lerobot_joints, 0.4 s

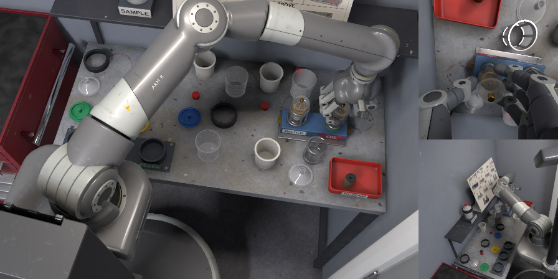R joints 18 73 -66 69 38 90 151, 505 -519 122, 0 2 -100, -21 98 2, 42, tips 0 -30 175, 30 17 175, 0 35 179, -30 20 175. Torso joints 856. Base. Camera -183 -330 1199, 43 12 -90, 24 -97 -1
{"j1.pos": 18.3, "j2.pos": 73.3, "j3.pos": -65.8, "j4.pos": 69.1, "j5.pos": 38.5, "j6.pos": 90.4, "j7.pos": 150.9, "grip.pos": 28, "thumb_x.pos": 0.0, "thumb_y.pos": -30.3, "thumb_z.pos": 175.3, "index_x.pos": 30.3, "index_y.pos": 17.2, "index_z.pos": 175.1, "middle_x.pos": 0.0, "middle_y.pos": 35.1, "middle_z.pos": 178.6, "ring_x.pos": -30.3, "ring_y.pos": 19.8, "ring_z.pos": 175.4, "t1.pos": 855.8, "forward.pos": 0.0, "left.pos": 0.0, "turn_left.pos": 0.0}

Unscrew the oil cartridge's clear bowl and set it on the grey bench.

{"j1.pos": 21.1, "j2.pos": 67.6, "j3.pos": -55.0, "j4.pos": 69.0, "j5.pos": 29.5, "j6.pos": 83.0, "j7.pos": 108.3, "grip.pos": 18, "thumb_x.pos": 0.0, "thumb_y.pos": -10.1, "thumb_z.pos": 168.7, "index_x.pos": 30.3, "index_y.pos": 17.5, "index_z.pos": 175.0, "middle_x.pos": 0.0, "middle_y.pos": 13.6, "middle_z.pos": 173.4, "ring_x.pos": -30.3, "ring_y.pos": 17.1, "ring_z.pos": 174.6, "t1.pos": 855.7, "forward.pos": 0.1, "left.pos": 0.0, "turn_left.pos": 0.0}
